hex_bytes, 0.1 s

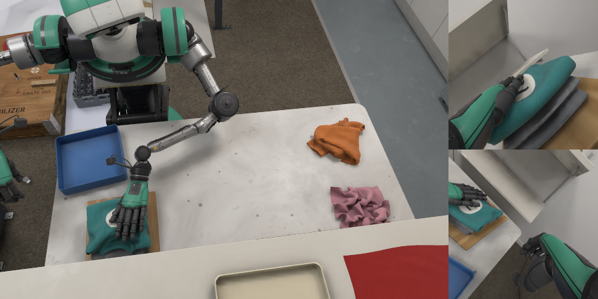R -582 907 433, 0 100 -1, 33 -1 -94, 40, tips 15 19 124, 21 74 126, 4 74 125, -12 75 122, -28 77 110. L -282 1067 392, -4 87 -50, 8 50 86, 29, tips 55 -104 74, 27 -143 97, 4 -153 102, -18 -144 98, -40 -123 85. Base. Camera 1093, 1 85 53, 100 -2 0

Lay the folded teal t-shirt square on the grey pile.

80080080080080080094D8008008008008008008008008008008008008008008007FF81081C800800800B21800800800800800800800800800800800800800800800800800800
